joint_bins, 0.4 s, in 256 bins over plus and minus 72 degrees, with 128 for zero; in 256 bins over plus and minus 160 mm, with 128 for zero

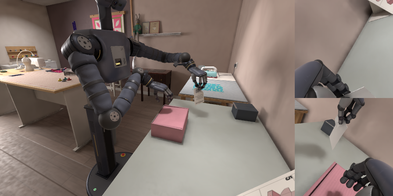R joints 31 12 -75 129 -9 -97 66, 373 71 1001, 20 17 -97, 95 21 23, 50, tips 15 15 124, 21 79 125, 4 79 126, -12 79 121, -28 82 109. L joints 58 60 -63 114 55 -50 20, 559 197 1060, 22 -4 -98, -80 57 -20, 0, tips 15 -41 123, 20 -51 125, 4 -53 124, -13 -47 121, -28 -50 110. Torso joints 800. Base. Camera 602 -665 1316, -39 84 -37, 91 42 -1

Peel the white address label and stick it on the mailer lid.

128 128 128 128 128 128 128 132 128 128 128 128 128 128 128 128 128 128 128 128 128 128 128 128 128 128 127 128 128 127 0 128 128 128 128 128 128 128 127 129 128 128 128 128 128 128 128 128 128 128
